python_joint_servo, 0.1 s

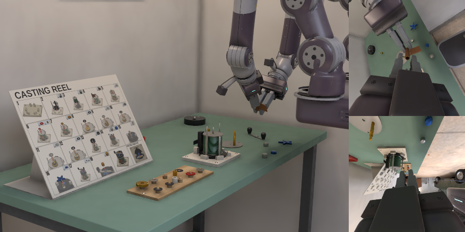R joints -1 10 50 113 93 46 -5, 332 -23 999, 10 73 -68, -98 -3 -18, 11. L joints 0 23 15 138 96 45 132, 330 30 1037, 12 -70 -70, -68 46 -58, 23. Torso joints 788. Base. Camera -420 1584 1348, 55 -81 -21, -83 -56 1
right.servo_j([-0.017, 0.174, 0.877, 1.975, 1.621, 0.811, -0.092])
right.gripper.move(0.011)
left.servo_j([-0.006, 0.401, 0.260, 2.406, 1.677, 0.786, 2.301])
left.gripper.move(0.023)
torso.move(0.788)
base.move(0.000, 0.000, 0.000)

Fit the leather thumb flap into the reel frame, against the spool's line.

right.servo_j([-0.017, 0.174, 0.875, 1.976, 1.618, 0.811, -0.089])
right.gripper.move(0.007)
left.servo_j([0.002, 0.400, 0.263, 2.405, 1.674, 0.794, 2.294])
left.gripper.move(0.008)
